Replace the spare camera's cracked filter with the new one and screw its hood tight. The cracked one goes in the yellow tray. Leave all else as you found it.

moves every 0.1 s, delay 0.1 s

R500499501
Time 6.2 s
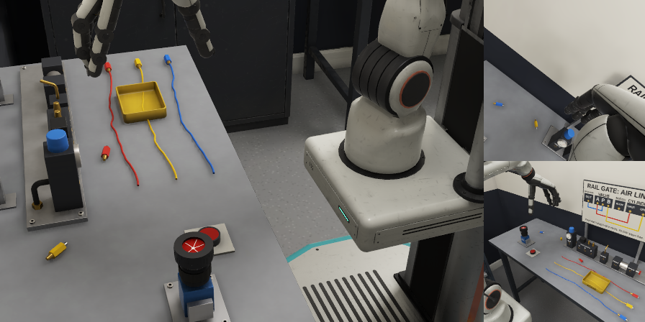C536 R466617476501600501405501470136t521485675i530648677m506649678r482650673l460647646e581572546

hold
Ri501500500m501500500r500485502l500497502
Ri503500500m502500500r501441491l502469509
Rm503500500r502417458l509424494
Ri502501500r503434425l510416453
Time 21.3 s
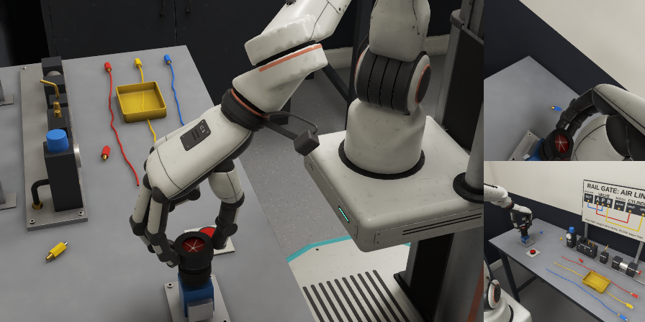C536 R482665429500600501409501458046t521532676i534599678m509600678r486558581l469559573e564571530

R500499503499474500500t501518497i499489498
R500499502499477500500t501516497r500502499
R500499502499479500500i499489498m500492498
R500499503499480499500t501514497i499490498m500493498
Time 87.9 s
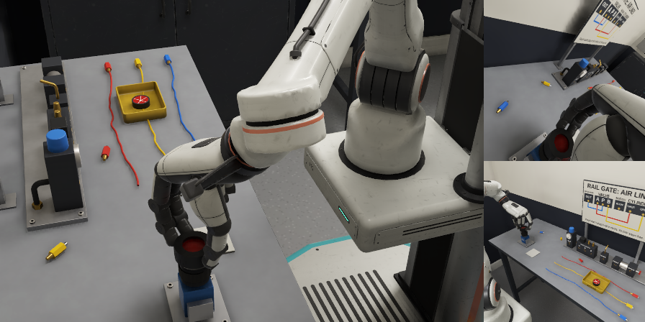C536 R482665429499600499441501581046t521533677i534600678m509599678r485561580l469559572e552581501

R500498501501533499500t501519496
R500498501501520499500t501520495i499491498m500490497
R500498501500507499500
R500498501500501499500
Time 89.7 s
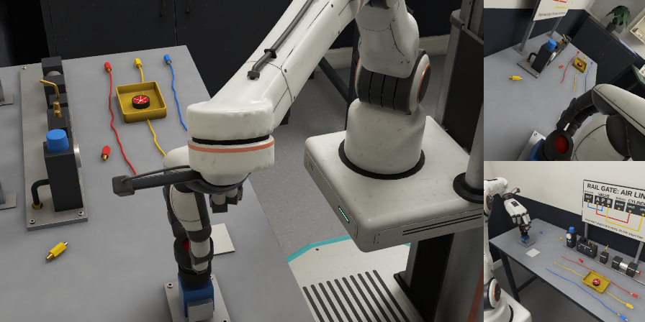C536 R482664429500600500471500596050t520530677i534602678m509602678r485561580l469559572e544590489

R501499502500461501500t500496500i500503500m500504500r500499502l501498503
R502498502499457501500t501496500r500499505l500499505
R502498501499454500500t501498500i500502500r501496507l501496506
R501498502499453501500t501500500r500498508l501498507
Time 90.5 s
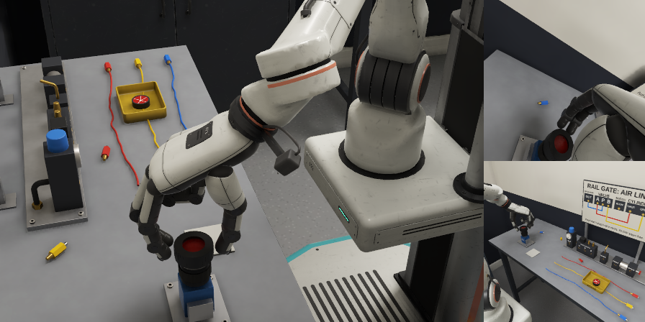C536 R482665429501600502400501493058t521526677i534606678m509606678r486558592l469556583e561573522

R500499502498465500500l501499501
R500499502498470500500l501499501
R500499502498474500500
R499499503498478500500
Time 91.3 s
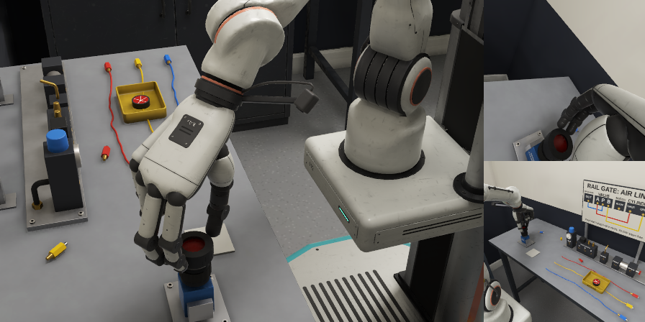C536 R482664429499600501439501421058t521527677i534606678m509606678r486557594l470555585e565571533

R500500502499479499500
R499500502499477499500
R500500501499475499500
R500499500499473499500
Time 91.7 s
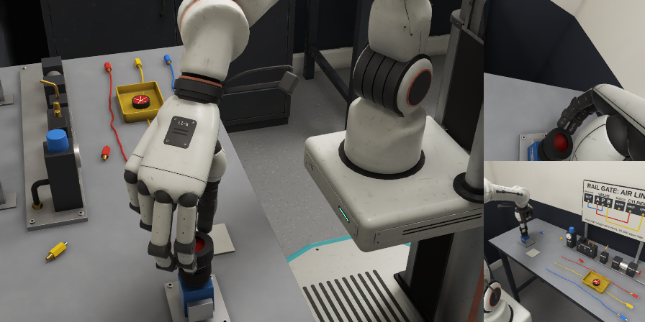C536 R482664429499600501469500405058t521527677i534606678m509606678r486557594l470555585e561572530

R500500501500471499500
R499500501500467499500
R500500501500463498500
R500501501500460498500
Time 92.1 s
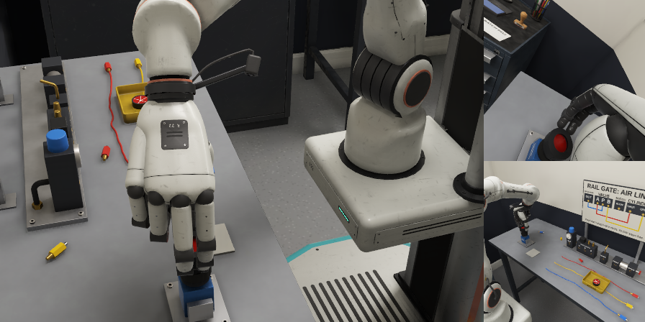C536 R482664429498600500517500401058t521527677i534606678m509606678r486557594l470555585e552574524

R500501500501456498500
R500500500501454498500
R500500500501455498500
R500501501502460498500
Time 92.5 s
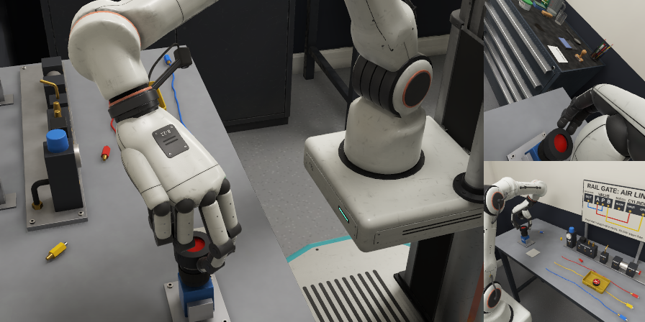C536 R482664429498600498581500441058t521527677i534606678m509606678r486557594l470555585e533584509

R501501501502466498500
R501500500502478499500
R501500500502491499500
hold
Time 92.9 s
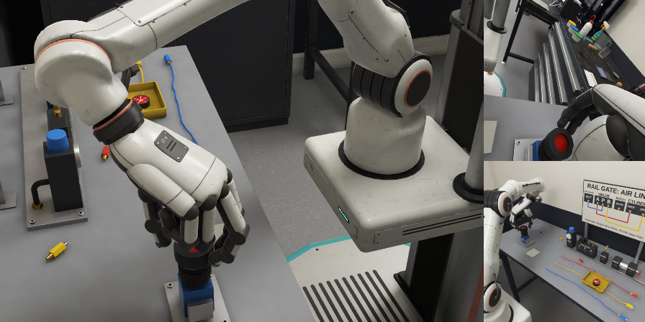C536 R481664429499600499596501471058t521527677i534606678m509606678r486557594l470555585e527590502

hold
hold
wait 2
R501500502
R501501502
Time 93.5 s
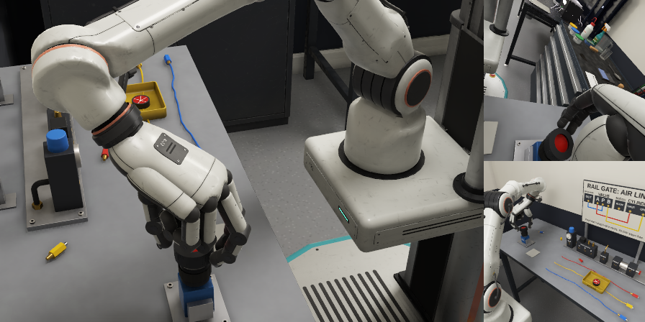C536 R482664429500600500596500472058t521527677i534606678m509606678r486557594l470555585e526591500

R501500501
hold
hold
Rt500504500i500497500m500496500
Rt500505500i500496500m500494500
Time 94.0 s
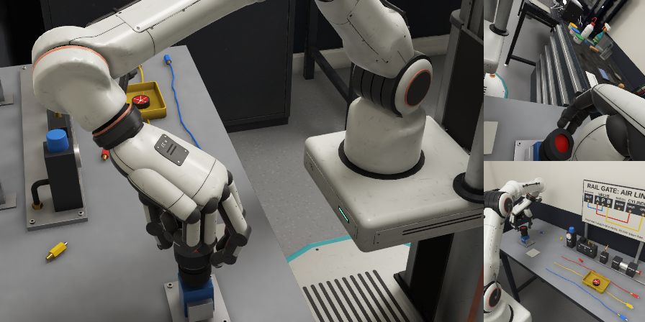C536 R482665429500600500596500472058t521527677i534606678m509606678r486557594l470555585e526591500

R501499501500501500500t500505500i500496500m500494500
R501499501500502500500t500505500i500496500m500499499
R500499502500503500500t500501500i500501500m500498499
R500499502499506500500t501513497i499495499m500492497r500500498l500501498
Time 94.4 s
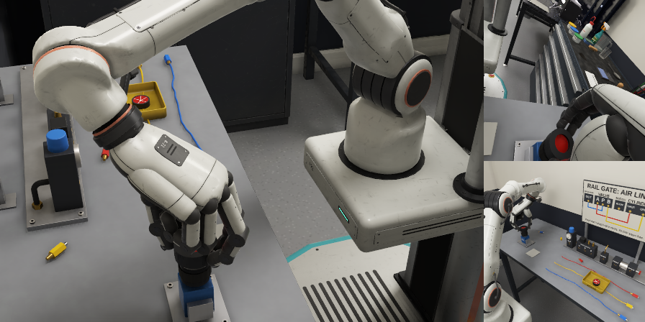C536 R482665429500600500595500470049t521531677i534601678m509602678r486557594l470555585e527591501

R500499501499517500500t502525494i499489498m500486496r500500496l501500496
R501498502500530500500t503533490i498484496m499481494r500500496l501501496
R501498502499539501500m499482494r500500496l501501496
R501498502499544501500i498485497r500500496l501501496
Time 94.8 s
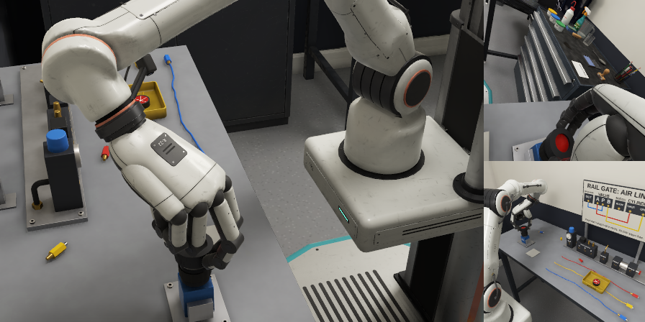C536 R482665429501600501585500447045t521534676i534600678m509600678r486557590l470556581e530587506

R501498502498545501500t503531492m500483495r500501496
R501498502498545501500t503529492i499486497m500484495r500501496l500501497
R501498502498543502500t503527493i499488497m500485496r500501496l500501497
R501498502499538502500t503522495i499490498m500488497r500501496l500501497
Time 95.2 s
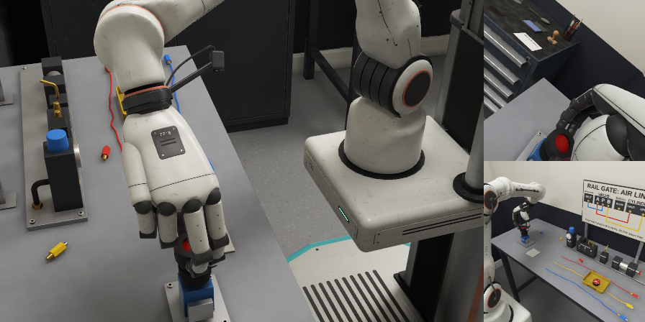C536 R482665429502600501532501405045t521534676i534600678m509600678r486558585l470557577e545576519

R501497502499534502500t502520495i498491498r499501496l500501497
R501498502499531502500t502518496i498492498m500489497r499501497
R501498502500528502500t502517496i499493498r499502498l500501499
R501498501500525502500i499492498
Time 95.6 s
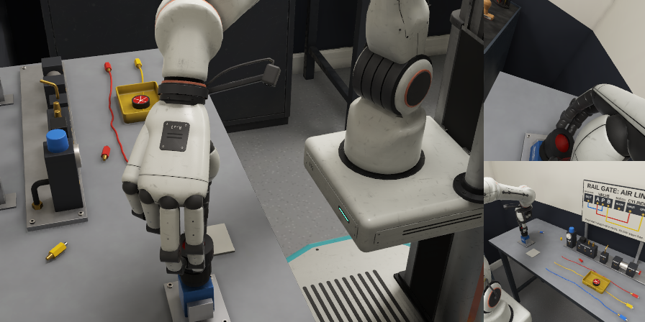C536 R482665429502600500478501402045t521533676i534600678m509600678r486559580l469559573e558572528

R501498501500523502500t502518496i499491498r500502499
R501498502500521501500t502521495i498490498m499487496
R501498501500520501500t502523495i498489498
R501497501500520501500
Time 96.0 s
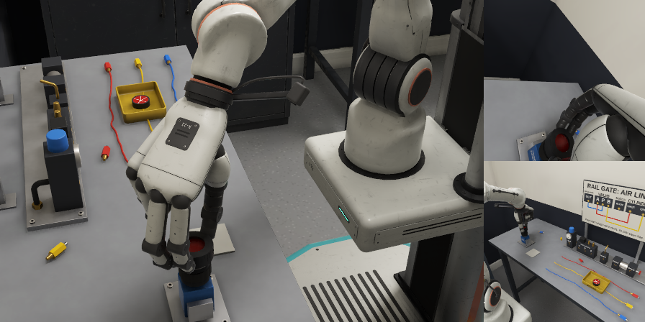C536 R482665429501600500445500417045t522533676i534600678m509600678r486561579l469559572e564571532

R501497501501520501500
R500498501501521500500t502522495
R500498501500522500500t502521495i499489498
R501498501500525501500t502520495i499490498m500488496
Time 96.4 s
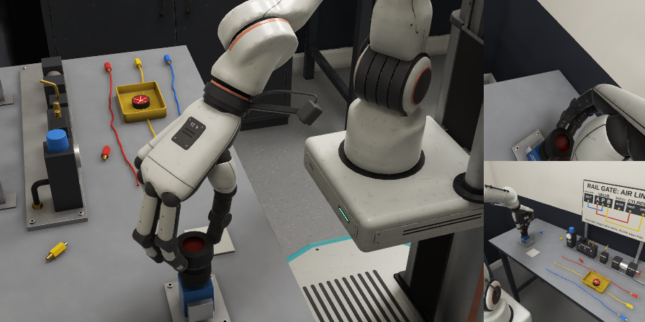C536 R482665429501600500422501438045t522534676i533600678m508600678r486561579l469559572e565571533

R501498501501529501500t501519496i499491498m500489497
R501498501501534500500t501518496
R500498501501538500500
R500498501502542500500
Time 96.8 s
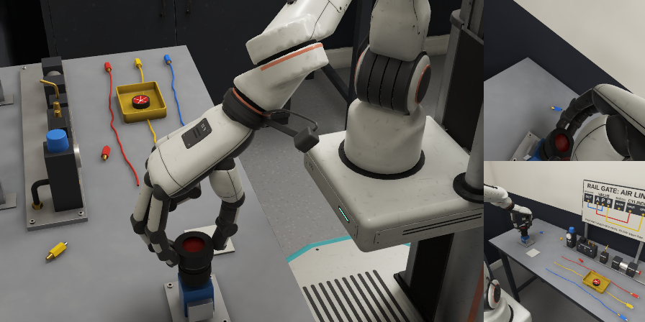C536 R482665429501600499402500478045t522534676i534600678m509600678r486561579l469559572e563572528

R500498501502546500500t501518496
R500498500501547499500i499492498
R500498501501548499500t501518496m500490497
R500498501501547499500
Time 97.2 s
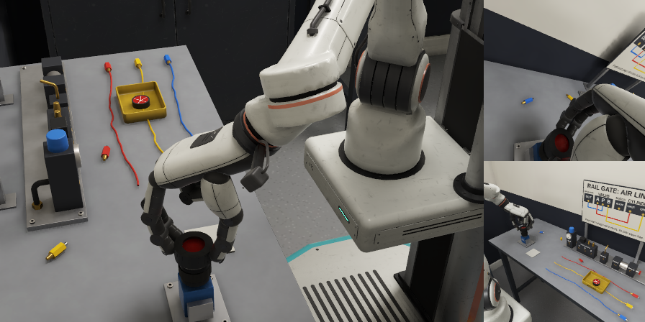C536 R482665429500600499411500545046t522533676i534600678m509600678r486561579l469559572e557576511

R500498501501547499500
R500498501501541499500
R500498501501534498500
R500498501500521498500
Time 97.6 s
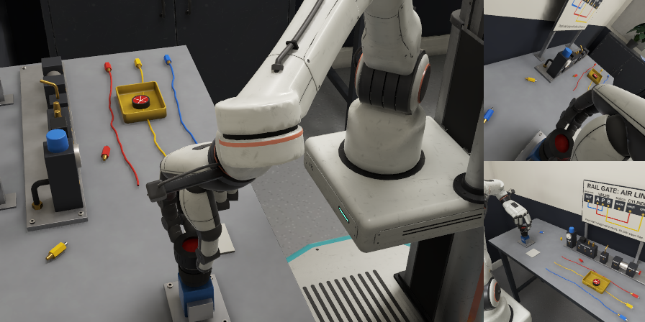C536 R482665429499600500466500594046t522533677i534600678m509599678r486561579l469559572e545589490

R500498501500508499500
R501498501
hold
hold
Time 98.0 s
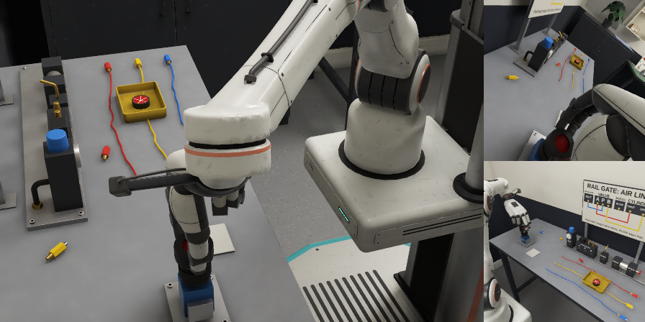C536 R482665429500600500479500598046t521533677i534600677m509600678r486561579l469559572e543591488

hold
hold
R501497502
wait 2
Rt501512497i499495499m500494498
Rt500503500i500499500m500498500
R501497501500498500500t500499500i500501500m500501500
R501497501500494500500t500499500i500502500m500501500
R501497501500483500500t500499500i500502500m500502500
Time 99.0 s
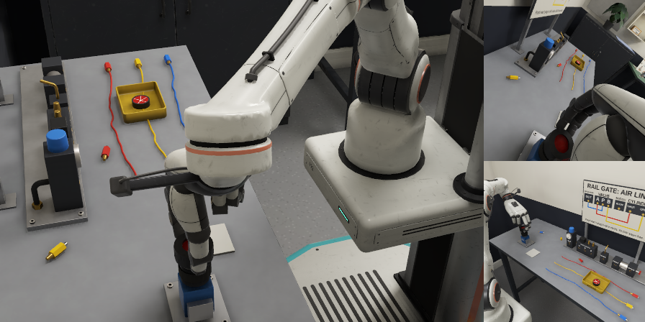C536 R482665429500600500476500597049t522531677i534601678m509601679r486561579l469559572e543590489

R501498501500470500500t500498500i500502500m500502500
R501499502500460501500t500496500i500504500m500505500r500499502l500499502
R501499502499454501500m500504499r500495505l500499505
R501498502499453501500t500498500r500497508l500498506
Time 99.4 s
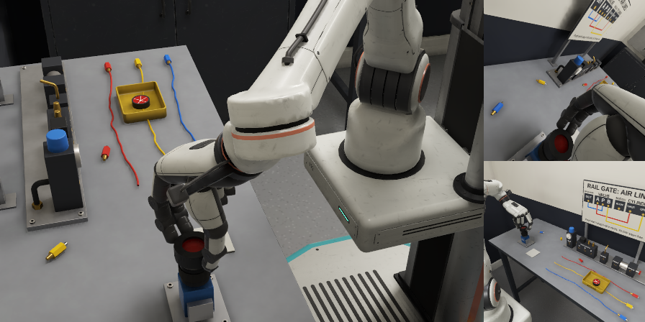C536 R482665429501600501433500574056t522527677i534605678m509605679r486560581l469559574e550583497

R501498502499452501500r500499505l502496506
R501498501499452501500r500500503l502497505
R501498502499452501500r500500503l501498504
R501498502498456501500r500500503
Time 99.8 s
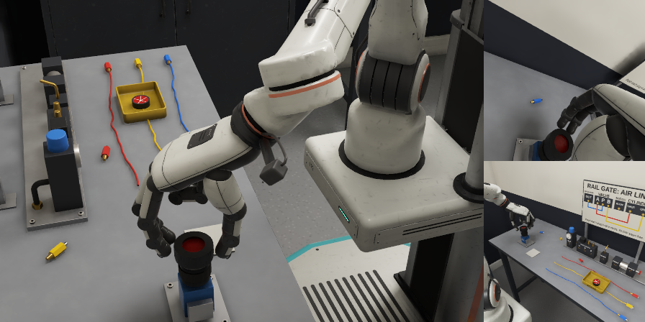C536 R482665429501600502400501500059t522526677i534606678m509606678r486557589l470555582e561573522

R501498502498461500500r500500503l500500502
R500498502498466500500r500500503l500501502
R499499502498471501500r500500503
R499499503498475501500
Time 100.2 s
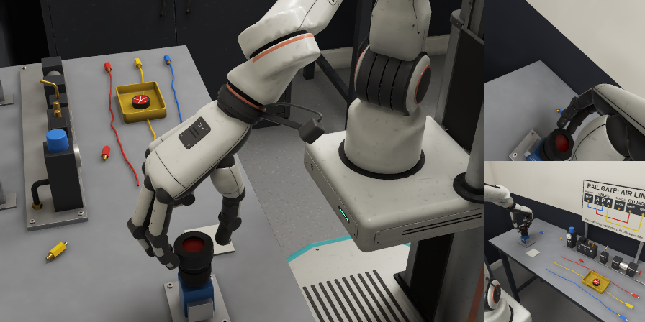C536 R483664429500600501412501452059t522526677i534606678m509606678r486557592l469555584e564571531

R499499502499477500500
R499499502499479500500
R499499502499480500500
R499500502499480499500
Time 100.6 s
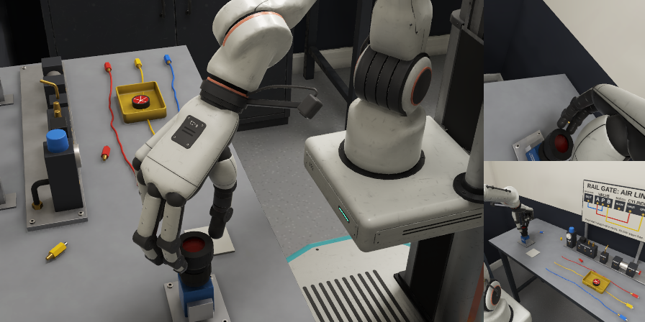C536 R483664429499600501434501425059t522526677i534606678m509606678r486557594l469555585e565571533

R499500501499479499500
R499500501499479499500
R499499502499478499500
R499500502500476499500
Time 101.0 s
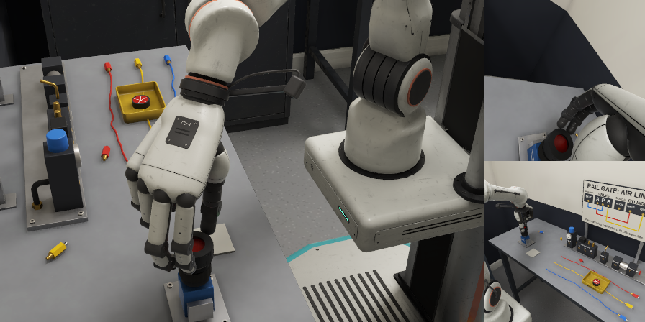C536 R482664429500600501461501408059t522526677i534606678m509606678r486557594l469555585e562572531

R499499501499473499500
R500500500499470499500
R500500501500467499500
R500500501500463499500
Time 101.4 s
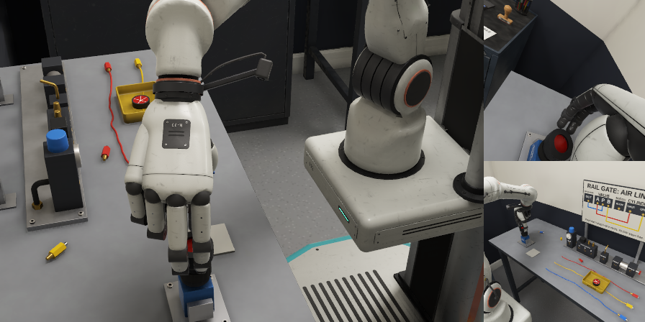C536 R482664429499600500504500400059t522526677i534606678m509606678r486557594l469555585e555573526

R499501501500459499500
R499501501501456498500
R499501501502455498500
R500500500502455498500
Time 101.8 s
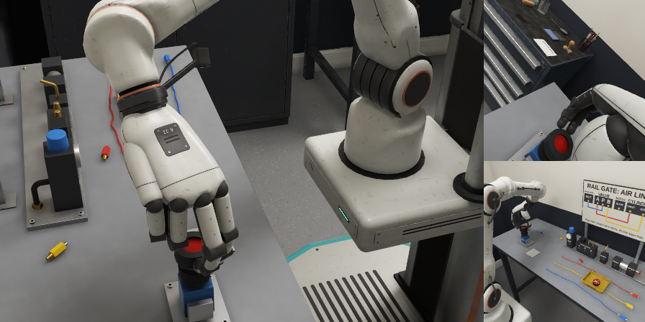C536 R482664429498600499563501423059t522526677i534606678m509606678r486557594l469555585e540579516

R500500500502460498500
R500501500502467498500
R501501501502479498500
R501500501502492499500
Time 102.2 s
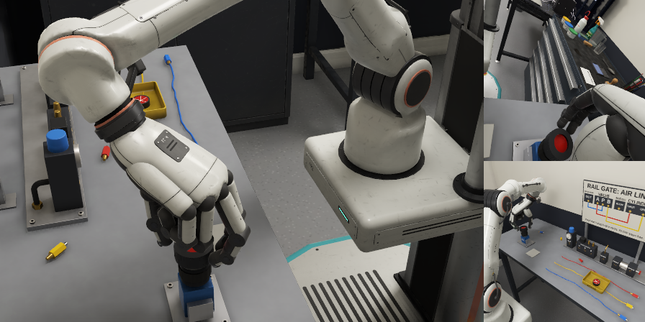C536 R482664429499600499595500469059t522526677i534606678m509606678r486557594l469555585e528589503

hold
hold
hold
hold
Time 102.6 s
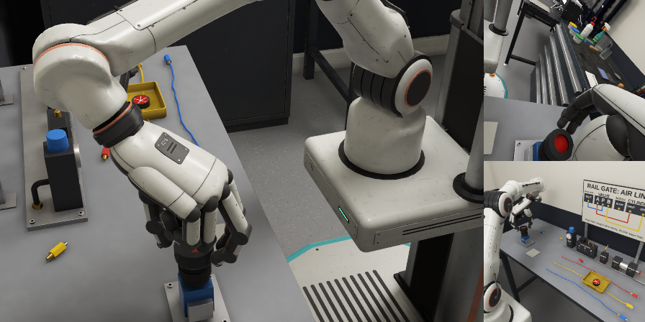C536 R482664429500600500596500472059t522526677i534606678m509606678r486557594l469555585e527591501

R501500501
R501501501
hold
hold
R500500502t500502500m500499500
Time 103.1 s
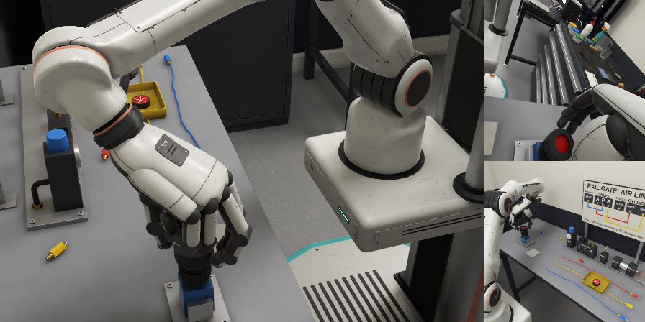C536 R482665429500600500596500471059t522526677i534606678m509606678r486557594l469555585e527591500

Rt500506500i499496500m500495500
hold
R501499501499501500500t500505500i500496500m500496500
R501499501500503500500t500504500i500496500m500501500
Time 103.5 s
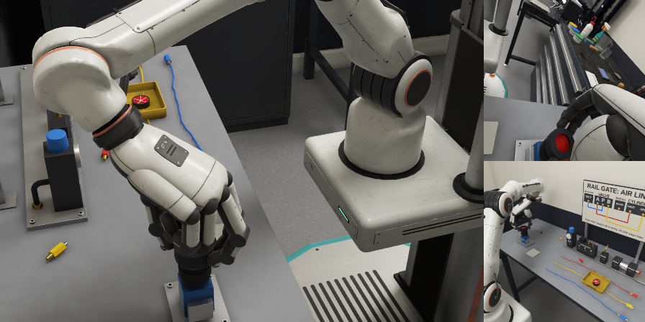C536 R482665429500600500596500471049t522531677i534602678m509602678r486557594l469555585e527591501

R500499501500506500500t499500500i500500501m500501500
R500499501500517500500t501512497i499496499m500494498r500500498l501500498
R501499502499530500500t502525493i499489497m500487496r500500496l501501496
R501498502499539501500t504533490i498483496m499484495r500500496
